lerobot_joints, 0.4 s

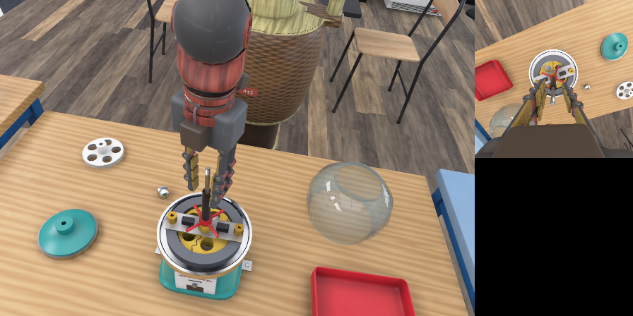R joints -3 31 24 71 0 53 14, 717 34 979, 0 0 -100, -20 -98 0, 36. Torso joints 262. Base. Camera 1051 135 1422, -68 -11 -73, -26 96 9
{"j1.pos": -2.7, "j2.pos": 31.3, "j3.pos": 24.5, "j4.pos": 71.0, "j5.pos": 0.2, "j6.pos": 52.9, "j7.pos": 14.0, "grip.pos": 27, "t1.pos": 261.5, "forward.pos": 0.0, "left.pos": 0.0, "turn_left.pos": 0.0}

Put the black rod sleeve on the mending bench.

{"j1.pos": -2.7, "j2.pos": 32.4, "j3.pos": 25.8, "j4.pos": 71.4, "j5.pos": 0.1, "j6.pos": 49.6, "j7.pos": 14.2, "grip.pos": 7, "t1.pos": 261.6, "forward.pos": 0.0, "left.pos": -0.2, "turn_left.pos": 0.0}
